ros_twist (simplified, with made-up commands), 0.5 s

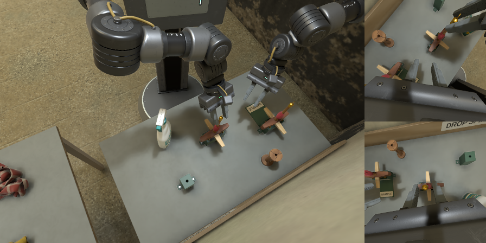R 491 99 930, 42 22 -88, 45 -89 0, 34. L 439 227 933, 32 -33 -89, -71 -70 0, 32. Base. Camera 775 -99 1604, -39 8 -92, 16 99 2

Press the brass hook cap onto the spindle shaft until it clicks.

right_twist: {linear: {x: -0.039, y: -0.020, z: 0.036}, angular: {x: 0.00, y: 0.00, z: 0.02}}
right_gripper: {position: 0.034}
left_twist: {linear: {x: 0.000, y: 0.000, z: 0.000}, angular: {x: 0.00, y: 0.00, z: 0.00}}
left_gripper: {position: 0.032}
cmd_vel: {linear: {x: 0.000, y: 0.000}, angular: {z: 0.000}}
